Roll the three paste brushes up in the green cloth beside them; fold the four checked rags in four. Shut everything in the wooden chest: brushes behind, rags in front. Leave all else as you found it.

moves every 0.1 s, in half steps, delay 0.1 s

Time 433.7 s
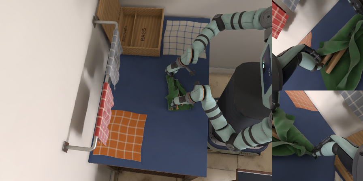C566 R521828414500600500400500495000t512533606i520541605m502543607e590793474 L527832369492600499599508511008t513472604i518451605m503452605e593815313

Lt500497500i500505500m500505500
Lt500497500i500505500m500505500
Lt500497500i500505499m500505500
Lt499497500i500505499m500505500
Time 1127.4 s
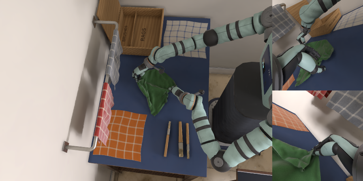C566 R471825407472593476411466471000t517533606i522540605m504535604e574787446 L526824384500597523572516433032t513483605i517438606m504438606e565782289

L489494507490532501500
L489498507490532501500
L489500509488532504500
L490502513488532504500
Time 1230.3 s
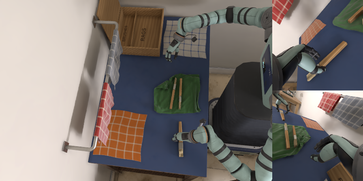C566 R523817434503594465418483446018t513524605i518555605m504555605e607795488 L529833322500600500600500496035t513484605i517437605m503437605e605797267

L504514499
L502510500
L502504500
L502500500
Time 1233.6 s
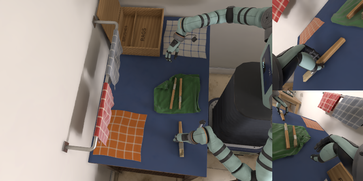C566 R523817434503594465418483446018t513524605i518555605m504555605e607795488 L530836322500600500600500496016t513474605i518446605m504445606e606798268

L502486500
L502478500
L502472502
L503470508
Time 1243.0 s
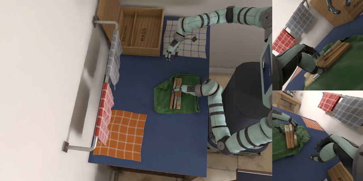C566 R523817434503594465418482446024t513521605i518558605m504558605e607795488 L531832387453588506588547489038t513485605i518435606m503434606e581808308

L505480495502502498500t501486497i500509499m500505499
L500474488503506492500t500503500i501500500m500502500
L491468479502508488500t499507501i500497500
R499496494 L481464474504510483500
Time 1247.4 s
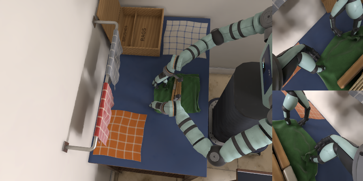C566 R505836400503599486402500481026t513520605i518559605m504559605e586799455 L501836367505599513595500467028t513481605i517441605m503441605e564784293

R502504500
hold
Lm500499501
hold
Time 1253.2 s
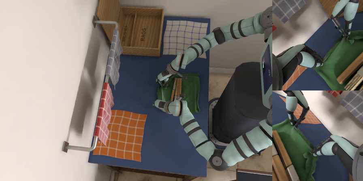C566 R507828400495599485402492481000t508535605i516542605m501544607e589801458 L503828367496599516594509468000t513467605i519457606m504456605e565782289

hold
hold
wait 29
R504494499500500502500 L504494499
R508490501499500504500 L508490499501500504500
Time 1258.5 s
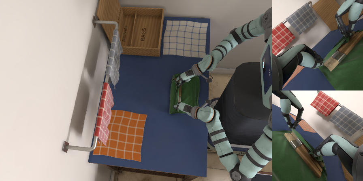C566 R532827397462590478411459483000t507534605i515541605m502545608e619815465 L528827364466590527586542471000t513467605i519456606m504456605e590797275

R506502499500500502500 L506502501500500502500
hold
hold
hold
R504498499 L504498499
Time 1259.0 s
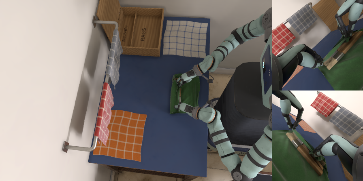C566 R533828397462590478411458483000t507534605i515541605m502545608e619815465 L529828364465590527586542471000t513467605i519456606m504456605e590797275

R506498499 L506498499
R508500501 L510500499
R512504500 L512502498
R514504498 L512504498
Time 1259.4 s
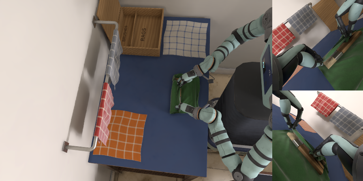C566 R534829397462590478411458483000t507534605i515541605m502545608e621816465 L530829364465590527586542471000t513467605i519456606m504456605e592798275

R512502498 L512504498
R510502499 L510502501
L508500501
R504498501
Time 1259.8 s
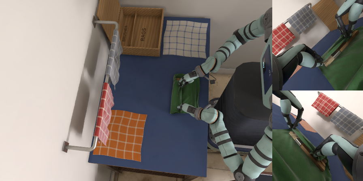C566 R536830397462590478411458483000t507534605i515541605m502545608e623816464 L532830363465590527586542471000t513467605i519456606m504456605e593799275

L502498500
hold
hold
R504500499 L504498499
R508500499t506515496i502493498m502494496 L508500499t500494498i499504499m500500499
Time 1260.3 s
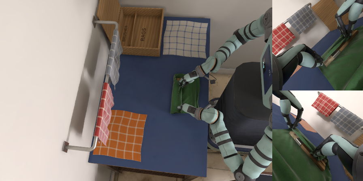C566 R536830397462590478411458483000t507534605i515541605m502545608e623816464 L532830363465590527586542471000t513467605i519456606m504456605e594799275

R510500501t506502499i503502500m501502498 L510502499t500501499i499497500m500495500
R512502500t505493499i502510500m501509499 L512502500t500506499i499492499m500492500
R512504498t505493498i501511500m500508498 L512502500t500507499i499491499m500493500
R512504498t504492498i501513499 L512502498t500506500i500491499
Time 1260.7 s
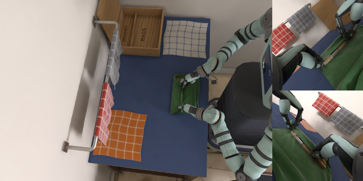C566 R538831397462590478411458483006t512530605i517547605m503551606e625817464 L535831363465590527586542471008t513471604i517452605m504449605e595799274

R512504498t501496500i500506500 L512504498t500503500i500496500
R512504498 L512504498
R512502498i500499500 L512502500
R512502500m500499500e505498505 L512502500
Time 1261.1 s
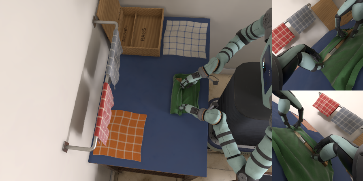C566 R541833396462590478411458483014t513526605i518553605m503553605e627817464 L537833363465590527586542471013t513473604i517447605m504448605e598800274

R512502500t500501500i500499500 L512502498
R512500498 L512502498
R514500498 L514502498
R514500498 L514500498
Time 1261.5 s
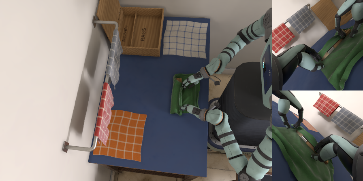C566 R543833396462590478411458483013t513527605i518552605m503552605e629817465 L539834362465590527586542471013t513473604i517447605m504448605e600801274

R512498498 L512496498
R512496498 L512496500e499496496
R512498498 L512498500e499496496
R510498501 L510498499e504500498
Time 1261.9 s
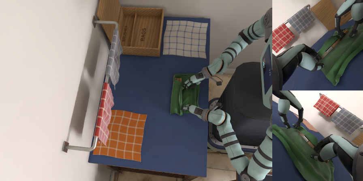C566 R546834396462590478411458483012t513527605i518552605m503552605e631817465 L542834362465590527586542471013t513473604i517447605m504448605e601800273

hold
hold
hold
hold
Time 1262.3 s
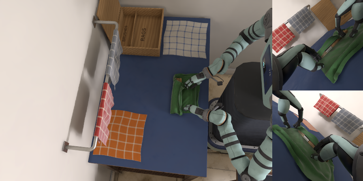C566 R546834396462590478411458483012t513527605i518552605m503552605e632817465 L542834362465590527586542471013t513473604i517447605m504448605e601801273

R504492499t500497500i500503500m500503500 L504492501t500503500i500497500m500497500
R508488501t500492500i500507500m500508500 L508486501t500508500i500493500m500493500
R515482504i500507500 L514480498t500507500
R517476510502502498500 L516476498498500496500
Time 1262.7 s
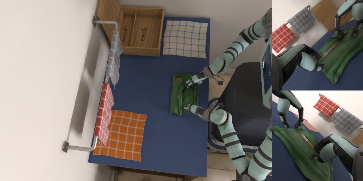C566 R548831396462590478411458483024t513521605i518558605m503558605e633818465 L544831362465590527586542471024t513479604i518442605m504442605e602800272

R518476516503504492500 L514476500495498493500
R517478520502506488500 L512478502495498491500
R515480526504508485500 L512480502494498487500
R516480528506510483500 L512480502492496483500
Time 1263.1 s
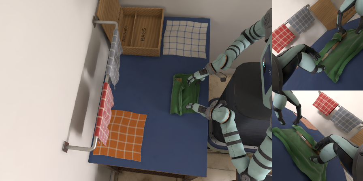C566 R551827401469593482407466486028t513519605i518560605m503560605e634818464 L547827362472593523589534471028t513481604i518441606m504441605e600800273

R514482528506510483500e495504491 L511482505490496483500
R512484527504508483500 L508484503492498485500
R509488521504506487500 L506488503495498489500
R506490513503504494500 L506490501495498495500
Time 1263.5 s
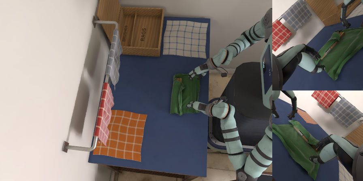C566 R554824406479597487403478491028t513519605i518560605m503560605e634819462 L549824362482597517593522471028t513481604i518441606m504441605e596802277

R505494505501502496500
hold
hold
hold
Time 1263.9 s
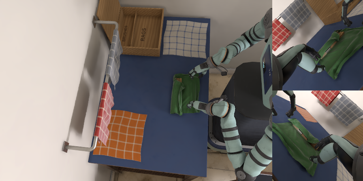C566 R554824407481597488402480491028t513519605i518560605m503560605e634819461 L549824362483597516593521471028t513481604i518441606m504441605e596802278

R501498506 L493496509500498500500t500495500i500506500m500505500
R502498512 L482492518500496502500
R504498516498498498500 L473488526503496506500t500495500i500506500m500505500e478506529
R505498520498496496500 L466488531503494510500t500496500i500506500m500505500e474506534
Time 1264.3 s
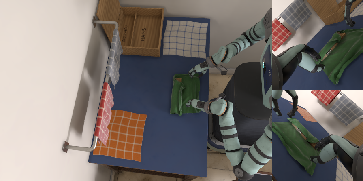C566 R555824409481597487402480491028t513519605i518560605m503560605e634818464 L545823366481597516594523474018t513476604i518446606m504445605e593804282

R503496522498496496500 L460486535501492510500t500497500i500506500m500505500e473510542
R505496522498496498500 L460486535501492508500t500496500i500505500m500505500e473510544
R505498520498498498500 L460490535503494508500t500496500m500504500
R504498514498498498500 L460494533503496506500t500496500
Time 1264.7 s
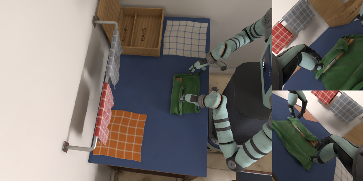C566 R555824414484598485402482489028t513519605i518560605m503560605e635816469 L535821373474595516593529479008t513472604i518452606m504451605e587806291

R503498508 L460498531501498504500t500499500i500502499m500501500
R502498502 L460502531t500496498i500504498m500502499
L460504531t500498500i501500500m500501500
L459504529t500498500i500501500m500501500e467486526
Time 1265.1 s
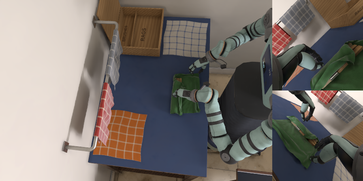C566 R555824415484597484402482488028t513519605i518560605m503560605e636816470 L525822381473595516593530480002t513469603i518455604m504453605e581805299

L467506524t500495499i500503499m500501499
L478510517m500502499
L491514509t500501501i500498501m500499501
L501516504m500499501
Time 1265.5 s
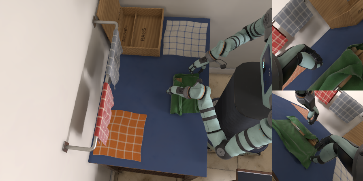C566 R555824415484597484402482488028t513519605i518560605m503560605e636816470 L520825385473595516593530480000t513466603i518456604m504454605e577803303

L506518501
L506518499t500501500
L508512499
L512506498
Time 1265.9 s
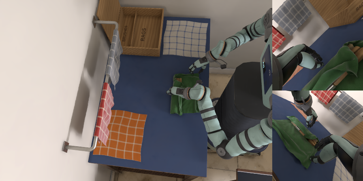C566 R555824415484597484402482488028t513519605i518560605m503560605e636816470 L521829385472595516593531480003t513468604i518453606m504453605e579805303

L516502498
L520500497
L522498495
L522498495
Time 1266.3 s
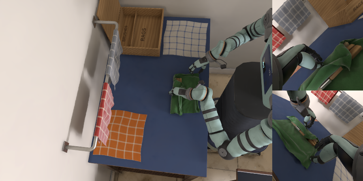C566 R555824415484597484402482488028t513519605i518560605m503560605e636816470 L525830385472595516593531480003t513469604i518453606m504453605e581806302

L520498497e505502493
L520498497
L520498497
L520498497
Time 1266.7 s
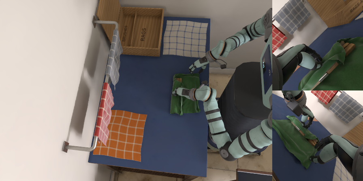C566 R555824415484597484402482488028t513519605i518560605m503560605e636816470 L529830384472595516593531480003t513468604i518453606m504453605e583807301

L520500497
L518502498
L518504498
L518504498
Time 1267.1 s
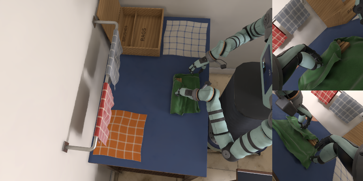C566 R555824415484597484402482488028t513519605i518560605m503560605e636816470 L533831384472595516593531480003t513469604i518453606m504453605e586809301

L518502498
L518504496
L516506496
L514508498
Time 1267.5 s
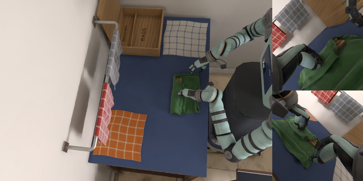C566 R555824415484597484402482488028t513519605i518560605m503560605e636816470 L536832383472595516593531480003t513469604i518453606m504453605e589810300

L516506498
L516504498
L516502498e503500494
L518500498
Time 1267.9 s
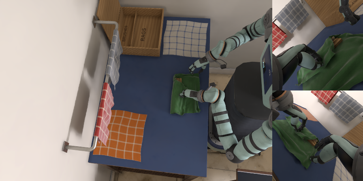C566 R555824415484597484402482488028t513519605i518560605m503560605e636816470 L539834383472595516593531480003t513469604i518453606m504453605e591811299

L514498498
L510498499
L508498499
hold
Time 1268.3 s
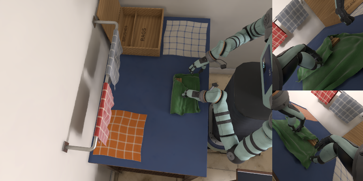C566 R555824415484597484402482488028t513519605i518560605m503560605e636816470 L541834383472595516593531480003t513469604i518453606m504453605e592811299

hold
hold
Rt500499500i500501500m500501500 L501494494t500505500i500494500m500494500
L505490489t500511500i500488500m500489500
L508484483t500513500i500487500m500487500
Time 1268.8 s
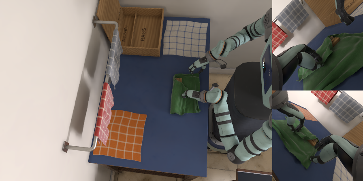C566 R555824415484597484402482488029t513518605i518560605m503560605e636816470 L542834382472595516593531480012t513473604i518448606m504448605e593811298

L509478479
L511476474t500505500
L513478472
R502498498 L515478472500502498500e504490471
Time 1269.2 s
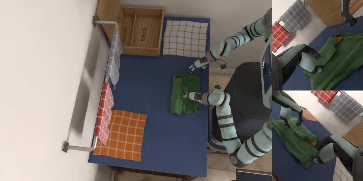C566 R555824415484597484402482488030t513518605i518561605m503561605e636816470 L544829376472595516593531480030t513482604i518440606m504439605e595811293

R501498496502502500500 L514480470499502496500e502486469
R503500492502506500500 L516484470497504492500
R504500487502508500500 L518488469497508490500
R504500487504506499500 L519490471496508488500
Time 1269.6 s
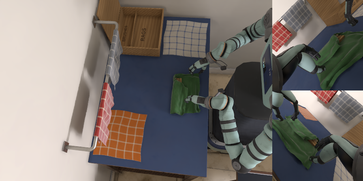C566 R556825413484598486402483491030t513518605i518561605m503561605e636817466 L548826370478596516594525476030t513482604i518439606m504439605e596807286

R504500487504506501500 L517492474496508486500
R503500490502506502500 L512494480497506490500
R503500494502504500500 L506496487499504494500
L505498493
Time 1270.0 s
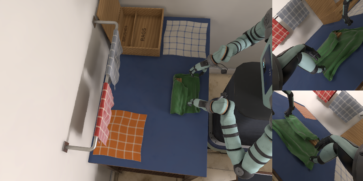C566 R556825411483598489402483495030t513518605i518561605m503561605e636819462 L550825365486598515594518471030t513482604i518439606m504439605e596804281

hold
hold
hold
R504502498502500498500t500503500i500499500m500499500 L508502501498496502500t500495500i500505500m500505500
R508510497503502494500t500507499i500496500m500498500 L514506502498494502500i500504499m500501499
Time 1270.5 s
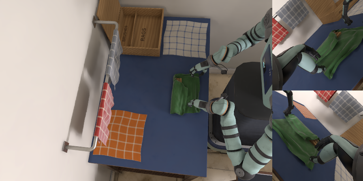C566 R556825411484598489402483495030t513518605i518561605m503561605e636819462 L551825365486598515594518471030t513482604i518439606m504439605e597805281

R512516496505504491500t500502500i500499500m500499500 L525512503498492502500t500498500i500503500m500502500
R514520496505504489500t500499500 L529516502497490504500t500499500i500502500
R512520496505504489500i500501500 L526518501497490504500t500495499i500504499m500502500e524516511
R510518497505504491500 L518518502499492504500t500499500i500501500m499500500
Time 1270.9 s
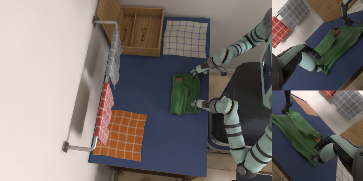C566 R559830410491599493401490497025t513521604i518559605m503559605e637820458 L556829365483598512595520477023t513478604i518444605m504442605e602809284

R506518497 L510516503t500496499i500502499m500501499
R504516499 L506516501t500502500i500498500m500501500
R502514502 L502514500
R502514502 L502512500t500502501i500498501
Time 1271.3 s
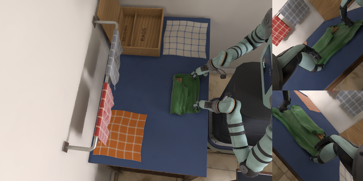C566 R559834410493600495400493498027t513520604i518559605m503559605e638820458 L557833365481598511596521480019t513476604i518445605m504443605e604810284

R502510500 L502510500
R502506500 L502508500
hold
hold
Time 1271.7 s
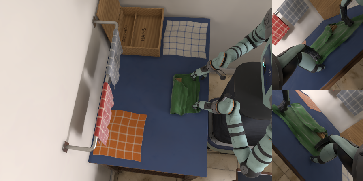C566 R560836410493600495400493498026t513520604i518559605m503559605e639820459 L557836365481598512596521480021t513477605i518444606m504443605e604809283

hold
Rt500502500i500498500m500497500 Lt500497500i500504500m500502500
R500500500t500504500i500495500m500495500 Lt500494500i500506500m500504500
Rm500495500 Li500506500m500504500
Rt500505500i500495500m500495500 Lt500495500i500506500m500505500
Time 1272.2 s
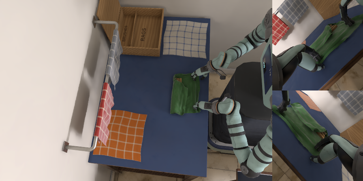C566 R560836410494600495400494498023t513520604i518556605m503556605e639820458 L557836365481598512596521480014t513474605i518448606m504446605e604809283

Rt500505500i500495500m500495500 Lt500495500i500506500m500505500
Rt500505500i500495500m500495500 Lt500495500i500506500m500505500
Rt500506500i500495500m500495500 Lt500495500i500507499m500505500
Rt500507500i500495500m500495500 Lt500495500i500507499m500505500
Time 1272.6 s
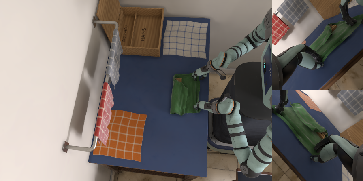C566 R560836410494600494400494498015t513523605i518550605m503550605e639820458 L557836365481598512596521480002t513468605i518454606m504452605e604809283

Rt500507499i500495500m500495500 Lt500494500i500506499m500505500
Rt500508499i500494500m500495500 Lt500494500m500505500
Rt500508500i500494500m500495500 Lt500493499m500505500
Rt500506500i500494499m500494500 Lm500505500
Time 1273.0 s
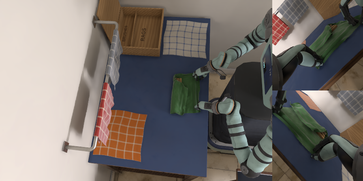C566 R560836410494600494400494498003t513529605i518545606m503544606e638820458 L557836365481598512596521480000t512466606i518459605m503457606e604809283

Rt500506500i500494498m500494500 Lt501490497i499504498m500502499
Rt500509499 Lt501486496i499507497m500503498
Rt500509499 Lt502482494i498509496m500504497
R500502500t500509498i499500500
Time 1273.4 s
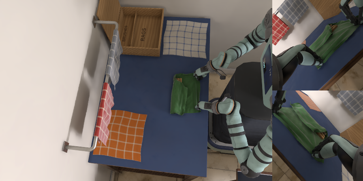C566 R560836410493600494400493498000t513532606i518540605m503539606e638820458 L557836365481598512596521480000t511465606i518460605m503458606e604809283

Rt500509497i499497499m500497499
Rt501515495i499492497m501496498
Rt501516495i499490496
hold
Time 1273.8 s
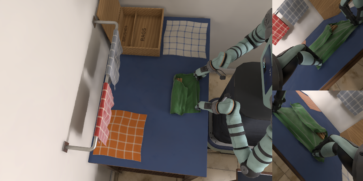C566 R559836410493600495400493498000t512535605i518541605m504537605e638820458 L557836365481598512596521480000t510465605i515460604m503459605e604809283

Rm500497498
Rt502514495
hold
hold
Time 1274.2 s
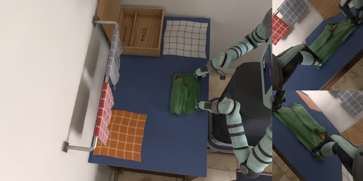C566 R559836410493600495400493498000t512537605i518541605m503536604e638820458 L557836365481598512596521480000t510465605i515460604m503459605e604809283

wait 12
R500496500t502516494i498489495 L500494500t504480493i501510495m501504497
R500492500 L498490500498500498500
R498484500e490500501 L496484501t504480493
R498478502500500500500t502516494m501497498 L496480502499500496500i497507497
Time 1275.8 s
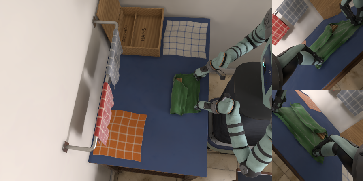C566 R559835410493600495400493498000t512537605i519541605m503536604e637820458 L557834365482598511596520479000t510460604i520464603m503459605e604810284

R498476502 L496476501499500494500
R498476500500500498500 L494474501
R498476500t500500499i499500500m499505501 L494476501499500496500e485498508
R496476501 L494478501499500496500i496506497
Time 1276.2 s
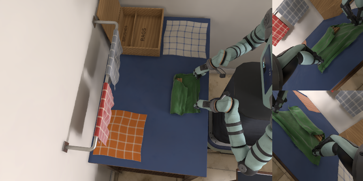C566 R558829410494600494400494498000t513537605i519543606m504538604e635820456 L555829365486599510597515479000t512458604i520463604m503459604e601810286

R498482500 L496482501499500496500t501505501i497495502m500499501
R500488500t500502499 L498488500
Rt500503499i499497499m500502500 Li500497501
Rm500501500
